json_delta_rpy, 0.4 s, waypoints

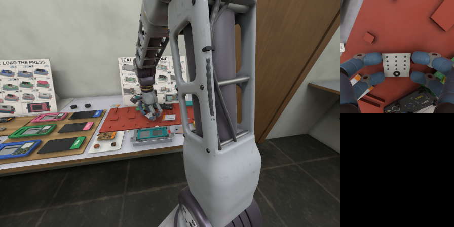R 767 -119 11, 0 -1 -100, 100 9 0, 44, tips 18 -30 130, 18 30 131, -18 30 130, -18 -29 130. Base. Head -41 34. Camera 313 132 368, 63 -54 -56, -66 -76 0

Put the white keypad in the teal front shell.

{"arm": {"position": {"x": 0.1, "y": -0.1, "z": 0.8}, "rotation": {"roll": 0.0, "pitch": -0.1, "yaw": -0.4}, "grip": 0.27, "thumb": {"thumb_x": 0.0, "thumb_y": 4.1, "thumb_z": 0.0}, "index": {"index_x": 0.0, "index_y": -4.3, "index_z": 0.0}, "middle": {"middle_x": 0.0, "middle_y": -5.0, "middle_z": 0.0}, "ring": {"ring_x": 0.0, "ring_y": 3.6, "ring_z": 0.5}}, "base": {"forward": -0.1, "left": -0.1, "turn_left": -0.1}}
